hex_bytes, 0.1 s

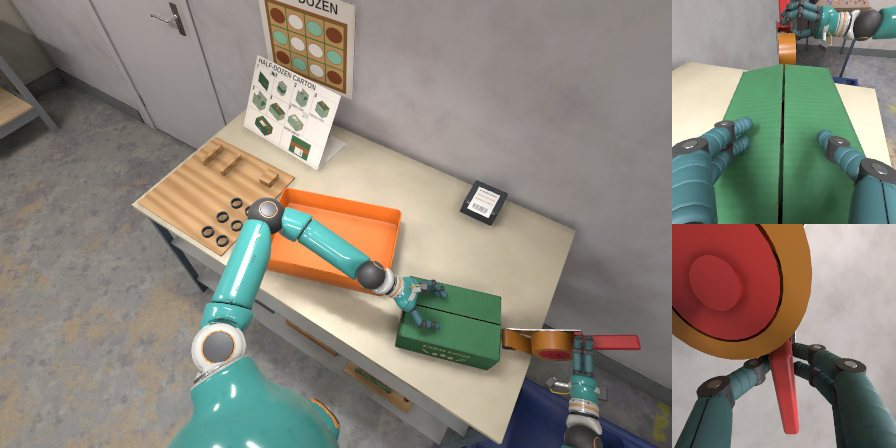R 636 978 294, 33 -7 94, -52 -84 12, 16, tips 0 -18 146, 12 14 145, -12 16 146. L 273 987 391, 81 56 -16, -27 11 -96, 72, tips 0 45 146, 12 -42 147, -12 -46 147. Base. Camera 1117, 0 83 56, 100 1 0

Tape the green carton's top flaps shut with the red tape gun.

85582E8077EB7C4897FE18008008008008008008008008007E38058198008008008A68007DC8008008128008008147FE800800800
